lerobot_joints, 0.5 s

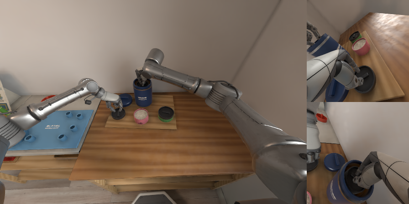R joints 68 26 -56 87 51 -68 33, 750 36 191, 3 0 -100, 81 59 2, 0, tips 17 40 134, 17 62 135, 7 49 68, -11 46 60. L joints 49 54 -50 97 94 -63 -42, 635 209 66, 0 0 -100, -11 99 0, 9, tips 16 -33 134, 16 -68 135, 7 -47 80, -11 -44 72. Torso joints 780. Base. Camera 139 -3 631, 70 -4 -71, -6 -100 0
{"right_j1.pos": 68.4, "right_j2.pos": 26.3, "right_j3.pos": -56.5, "right_j4.pos": 86.6, "right_j5.pos": 50.5, "right_j6.pos": -67.9, "right_j7.pos": 32.8, "right_grip.pos": 0, "right_thumb_x.pos": 16.9, "right_thumb_y.pos": 40.3, "right_thumb_z.pos": 134.0, "right_index_x.pos": 17.4, "right_index_y.pos": 61.6, "right_index_z.pos": 135.2, "right_middle_x.pos": 7.2, "right_middle_y.pos": 48.5, "right_middle_z.pos": 67.6, "right_ring_x.pos": -10.7, "right_ring_y.pos": 46.4, "right_ring_z.pos": 59.7, "left_j1.pos": 48.6, "left_j2.pos": 54.0, "left_j3.pos": -49.9, "left_j4.pos": 97.5, "left_j5.pos": 94.4, "left_j6.pos": -62.9, "left_j7.pos": -42.3, "left_grip.pos": 8, "left_thumb_x.pos": 15.6, "left_thumb_y.pos": -32.5, "left_thumb_z.pos": 134.1, "left_index_x.pos": 16.5, "left_index_y.pos": -67.7, "left_index_z.pos": 135.0, "left_middle_x.pos": 6.8, "left_middle_y.pos": -46.9, "left_middle_z.pos": 80.2, "left_ring_x.pos": -10.8, "left_ring_y.pos": -43.9, "left_ring_z.pos": 71.6, "t1.pos": 780.4, "forward.pos": 0.0, "left.pos": 0.0, "turn_left.pos": 0.0}

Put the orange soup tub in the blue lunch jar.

{"right_j1.pos": 64.2, "right_j2.pos": 24.6, "right_j3.pos": -58.4, "right_j4.pos": 84.3, "right_j5.pos": 46.4, "right_j6.pos": -63.7, "right_j7.pos": 32.4, "right_grip.pos": 0, "right_thumb_x.pos": 21.9, "right_thumb_y.pos": 75.4, "right_thumb_z.pos": 116.4, "right_index_x.pos": 24.6, "right_index_y.pos": 26.8, "right_index_z.pos": 115.3, "right_middle_x.pos": 7.1, "right_middle_y.pos": 48.0, "right_middle_z.pos": 68.3, "right_ring_x.pos": -10.7, "right_ring_y.pos": 46.1, "right_ring_z.pos": 60.1, "left_j1.pos": 48.6, "left_j2.pos": 54.0, "left_j3.pos": -49.9, "left_j4.pos": 97.5, "left_j5.pos": 94.4, "left_j6.pos": -62.9, "left_j7.pos": -42.3, "left_grip.pos": 9, "left_thumb_x.pos": 15.7, "left_thumb_y.pos": -32.4, "left_thumb_z.pos": 134.4, "left_index_x.pos": 16.1, "left_index_y.pos": -68.4, "left_index_z.pos": 135.1, "left_middle_x.pos": 6.6, "left_middle_y.pos": -46.5, "left_middle_z.pos": 80.2, "left_ring_x.pos": -10.8, "left_ring_y.pos": -43.9, "left_ring_z.pos": 71.7, "t1.pos": 780.5, "forward.pos": -0.1, "left.pos": 0.2, "turn_left.pos": 0.0}
